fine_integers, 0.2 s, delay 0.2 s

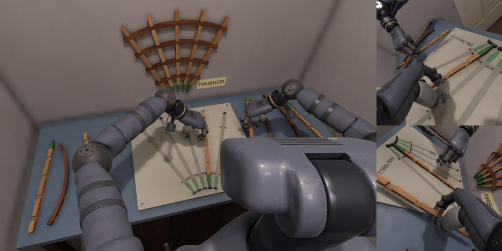R 491 -338 55, 0 0 -100, 45 90 0, 10, tips 15 34 124, 24 59 126, 6 59 125, -10 43 56, -22 42 51. L 526 -99 56, 1 0 -100, 35 94 0, 24, tips 15 -27 125, 24 -66 125, 6 -66 125, -10 -40 66, -21 -39 59. Base. Camera 15 158 796, 59 -27 -76, -39 -92 2
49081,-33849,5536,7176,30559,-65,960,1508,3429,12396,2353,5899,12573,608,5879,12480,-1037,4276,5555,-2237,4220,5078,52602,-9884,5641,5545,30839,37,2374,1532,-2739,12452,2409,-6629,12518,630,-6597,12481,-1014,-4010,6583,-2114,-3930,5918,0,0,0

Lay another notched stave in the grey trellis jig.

52802,-27428,5518,16506,26783,-116,0,1510,4429,12096,2273,5364,12346,576,5317,12223,-1069,4215,5609,-2198,4225,5092,54491,2356,5651,3969,31131,40,2363,1544,-2818,12452,2406,-6633,12516,627,-6601,12477,-1028,-4087,6513,-2077,-3935,5932,-9,0,3
